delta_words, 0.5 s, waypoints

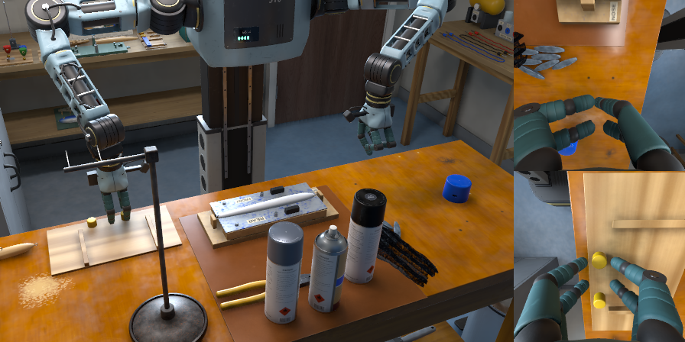R -324 793 1026, 0 100 0, 38 0 -93, 31, tips 19 -23 131, 19 23 131, -19 23 131, -19 -23 131. L 306 694 1172, 0 100 0, -37 0 93, 0, tips 1 0 132, 19 -13 106, -19 -13 105, -19 13 106. Base. Camera 824, 1 55 84, 100 -2 0

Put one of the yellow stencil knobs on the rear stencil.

R right 1 down 7 tipaway 0 open 1t500500500i500501500m500500500r500500500 L right 0t500500500i500500500m500500501r500500500 B500500500
